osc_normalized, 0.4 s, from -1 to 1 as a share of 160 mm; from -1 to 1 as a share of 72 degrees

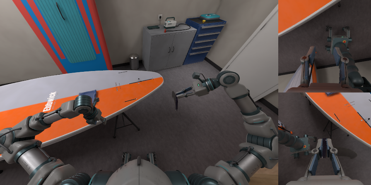R 447 -244 1148, 9 74 -67, 99 -13 -1, 9. L 337 242 1010, 0 1 -100, -1 -100 -1, 50. Base. Head 0 51. Camera 118 -10 1585, 62 1 -78, 0 -100 -1

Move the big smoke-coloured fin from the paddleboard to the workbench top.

[0.001, 0.006, 0.001, 0.000, 0.000, 0.000, 1.00, 0.000, 0.003, -0.001, 0.000, 0.000, 0.000, -0.05, -0.103, -0.193, -0.020, 0.000, 0.000]
